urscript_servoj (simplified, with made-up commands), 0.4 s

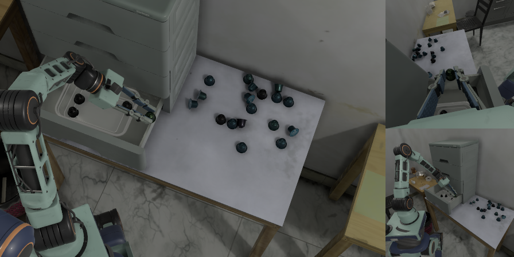R joints 6 27 -24 116 -46 58 -49, 284 -358 178, -46 -59 -66, -79 61 0, 27. Torso joints 285. Camera -463 -127 1925, 34 -18 -92, -40 -92 3
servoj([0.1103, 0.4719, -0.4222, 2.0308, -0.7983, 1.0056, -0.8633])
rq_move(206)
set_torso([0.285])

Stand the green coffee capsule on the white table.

servoj([0.2595, 0.4694, -0.5198, 2.0855, -0.9019, 0.8475, -0.9105])
rq_move(211)
